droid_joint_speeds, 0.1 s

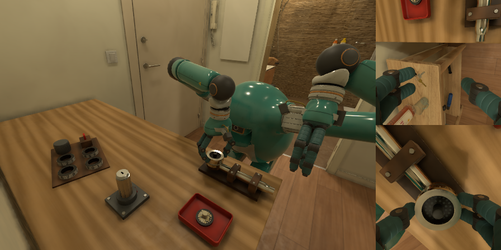R joints 154 30 -91 80 123 -85 107, 458 107 67, 0 1 -100, 89 -46 -1, 52, tips 0 -36 146, 12 32 146, -12 33 146. L joints 143 104 -66 121 -78 106 -126, 451 344 176, 42 12 -90, -90 -6 -43, 59, tips 0 38 146, 12 -38 146, -12 -38 147. Torso joints 281. Base. Camera 851 390 430, -60 -65 -46, -74 67 2

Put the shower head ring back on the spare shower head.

[-0.04, 0.02, 0.04, 0.02, -0.02, 0.01, 2.05, 0.71, 0.000, 0.000, 0.000, 0.000, 0.000, 0.000, 0.000, 0.000, 0.000, -0.01, 0.00, 0.00, 0.00, 0.00, -0.01, 0.00, 0.53, 0.000, 0.000, 0.000, 0.000, 0.000, 0.000, 0.000, 0.000, 0.000, 0.002, 0.000, 0.000, 0.00]
